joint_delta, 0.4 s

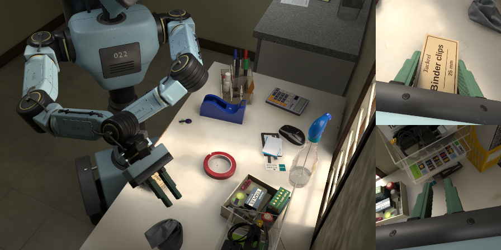R joints 89 12 -70 60 59 -55 -155, 713 -13 260, 74 37 -57, 44 -90 -2, 20. L joints 97 -9 -126 98 53 -95 -37, 461 4 21, 74 36 -56, 44 -90 1, 55. Torso joints 144. Camera 1191 -154 1004, -66 25 -71, 34 94 1

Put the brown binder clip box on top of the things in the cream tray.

L564555537552527494464497
